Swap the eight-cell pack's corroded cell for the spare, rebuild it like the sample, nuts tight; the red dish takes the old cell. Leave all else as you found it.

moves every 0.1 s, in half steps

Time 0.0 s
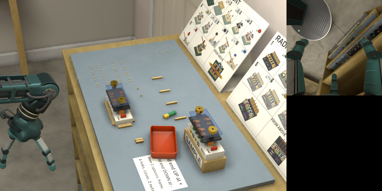C537 R420735483500600500588500547148t500416653i573542653m427542653e383650460

hold
R500498500501498497500t500506500i495497500m505497500
R501496497502496495500t500512500i490494500m510494500
R505490496505494491500t500511500i490494500m510494500
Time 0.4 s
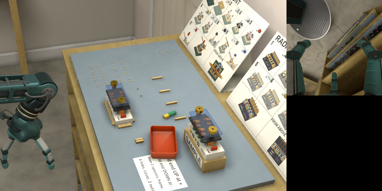C537 R420734483503600501587497549133t500425653i565538653m435538653e382651459

R508484494507490486500t500509500i491495500m509495500
R510474493508484479500t500506500i491495500m509495500
R514466492510480474500t500505500i491495500m509495500
R517458494512478473500t500505500i491495500m509495500
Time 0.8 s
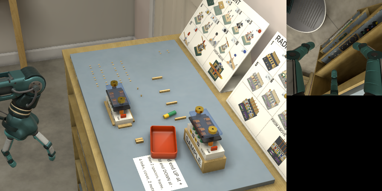C537 R423728481518598509579480558111t500433653i554531653m446531653e373652454

R521452497510478474500t500507500i491495500m509495500
R526446499507478473500t500508500i490494500m510494500
R529444502507476473500t500508500i490494500m510494500
R534444507506476473500t500508500i490494500m510494500
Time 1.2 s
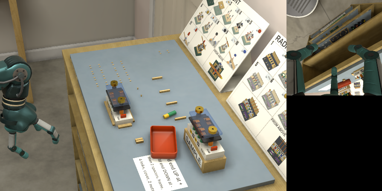C537 R429716482534592520561462569087t500443653i543525653m457525653e365652448

R538442511504474474500t500508500i490494500m510494500
R545442517503474477500t500508500i489494500m511494500
R552446523499472478500t500510500i489494500m511494500
R561450528497470479500t500512500i490494500m510494500
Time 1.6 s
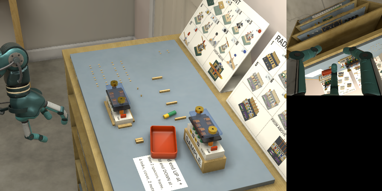C537 R440703486544585529539453579060t500454653i530517653m470517653e364652448

R567454531495470480500t500512500i495497500m505497500
R573458535493470484500t500513499i496498499m504498499
R577464540490470487500t500502499i497498499m503498499
R581468543487470491500t500512496i482490493m518490493
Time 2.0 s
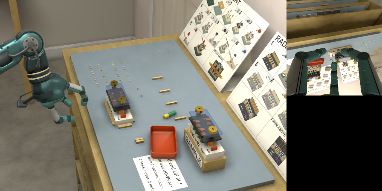C537 R456695494546582535514455588043t500466652i524514652m476514652e375652455

R583472544484470494500t500503500i499500500m501500500
R583476544481470497500t500503501
R582478540480472500500t500501501i502501501m498501501
R578478537479472503500t500501501i504502501m496502501
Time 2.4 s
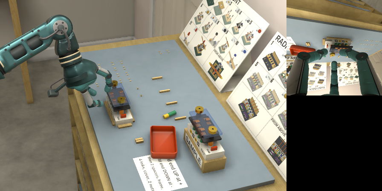C537 R474690503539586533493467594035t500471652i521512651m479512651e392647466

R571478532476474506500
R565478528475476509500
R556480523476476511500
R549480515477476512500
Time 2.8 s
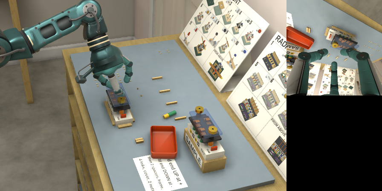C537 R487685509527594523476483596040t500471653i524514652m476514652e409636476

R541478508476478515500
R531478501476480515500
R523480498478480514500
R515484495480484513500
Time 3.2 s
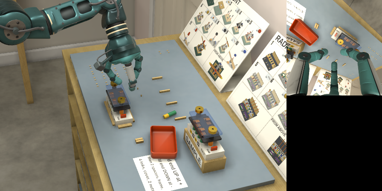C537 R493681508513599510463496593040t500471653i524514652m476514652e421623484

R509486496483488512500
R505490496488492508500
hold
hold
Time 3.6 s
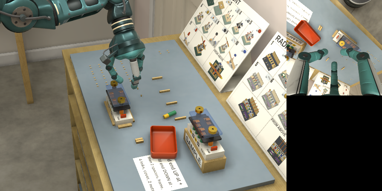C537 R494680508508600503459501591040t500471653i524514652m476514652e426616487

hold
R501500497 B500500501
R499500494 B502500503
R496500491 B503500506
R495502489501502502500 B505500509
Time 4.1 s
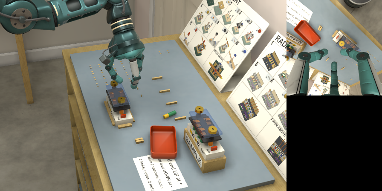C537 R493679508508600503458501591040t500471653i524514652m476514652e425618487

R495500485 B506500511
R495500478500504500500 B508500514
R493502470 B509500516
R495500465500504500500 B510500518
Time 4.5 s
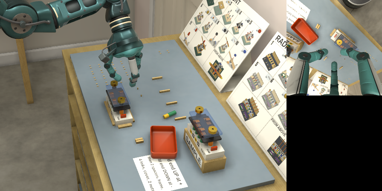C537 R492680510508600504457500590040t500471653i524514652m476514652e424622488

R497500460500506500500 B510500520
R497500455500508500500 B511500522
R496500451500508500500 B512500522
R497500449500508500500 B513500523
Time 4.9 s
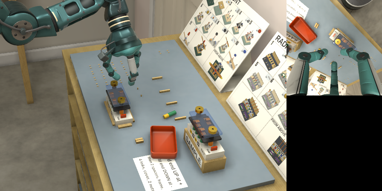C537 R491679512508600504456500590040t500471653i524514652m476514652e424627489

R500500445498508501500 B513500523
R500500445498508501500 B512500523
R499502444500508500500 B512500523
R500500445500508500500 B512500523
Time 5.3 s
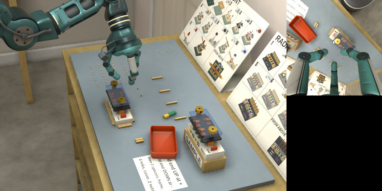C537 R491680512508600504455500589040t500471653i524514652m476514652e423632491

R500500445500510500500 B512500522
R501500449500510500500 B511500520
R503500453500508500500 B510500518
R504500454498508501500 B508500516
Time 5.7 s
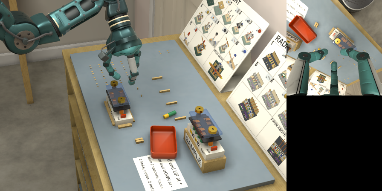C537 R492680512508600504455500590040t500471653i524514652m476514652e424635492

R503500457498508501500 B507500513
R503498462500506500500 B506500511
R503500468500504500500 B505500508
R505500476500504500500 B503500506
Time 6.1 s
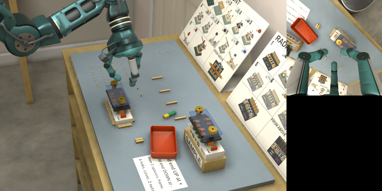C537 R492680510508600504456500590040t500471653i524514652m476514652e424636492

R505500482500504500500
R505500487
R504500489500502500500
R503498492
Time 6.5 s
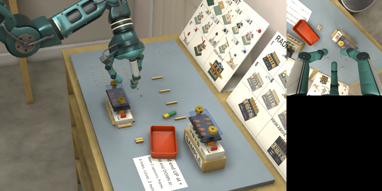C537 R493680508508600504458500591040t500471653i524514652m476514652e425636491

hold
hold
hold
R498500501501504502500t500502499i498499500m502499500
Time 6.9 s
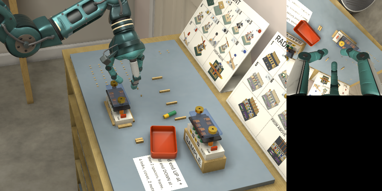C537 R493680507508600504458500591040t500471653i524514652m476514652e425636491

R497500503501508502500t500507497i492496497m508496497
R494502505502516504500t500502500i499499500m501499500
R491508509502524505500t500507498i491495497m509495497
R485518511501530506500t500498502i503502502m497502502
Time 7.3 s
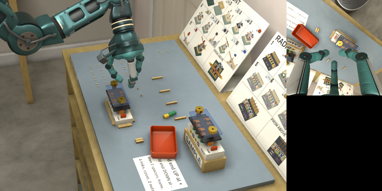C537 R492680508505600504469498595030t500476651i520511651m480511651e427635492

R481526511499534507500
R480538509497534508500t500496501i505503502m495503502
R483546506496532506500
R486544504497524503500
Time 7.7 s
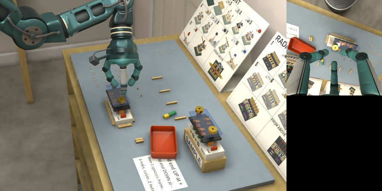C537 R488688510501600501494499600036t500474652i523513653m477513653e429632494

R491538500497516503500
R496522500498508501500
hold
R500500500500500500500
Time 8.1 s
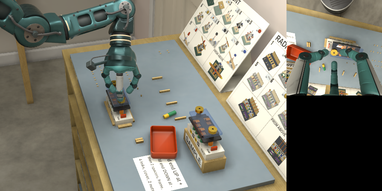C537 R487693510500600500501500600036t500474652i523513653m477513653e430631495

hold
hold
R500500500500504500500t500501500i499499500m501499500
R500502500500506500500t500505498i493496497m507496497
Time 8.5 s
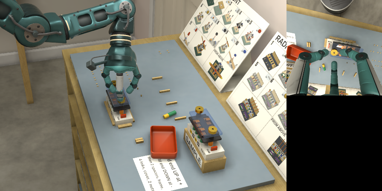C537 R487693510500600500502500600036t500474652i523513653m477513653e430631495

R500506500500512500500t500501500i499499500m501499500
R500508500500516500500t500505498i492496497m508495497
R501512502500520500500t500499501i503501501m497501501
R501514502500522500500
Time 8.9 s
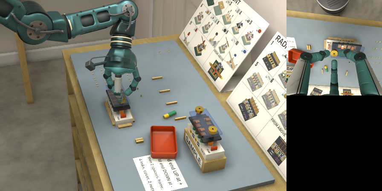C537 R487695510500600500514500599025t500478651i517510651m483510651e432629496

R501514502500522500500
R500514500500520500500
R500512500500518500500
R499510498501514502500
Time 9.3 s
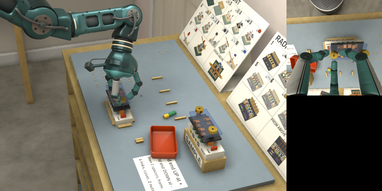C537 R487698511500600500528500596032t500476652i521512652m479512652e435626497

R500506500
R500502500500502500500
R500500500
hold
Rt500502500i498499500m502499500
